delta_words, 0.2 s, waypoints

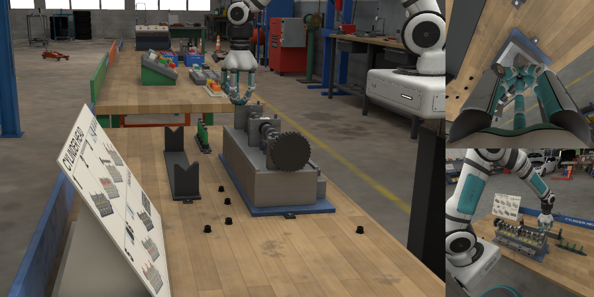R 53 275 1575, 0 100 0, 99 0 -10, 12, tips 0 -14 147, 13 -6 147, 9 12 147, -9 11 147, -13 -5 146. Base. Camera 466, 0 26 96, 100 -1 0

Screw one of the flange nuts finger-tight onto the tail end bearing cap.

R up 2 ccw 17 open 3t500498499i502500499m502502499r499502499l498500499 B500500500
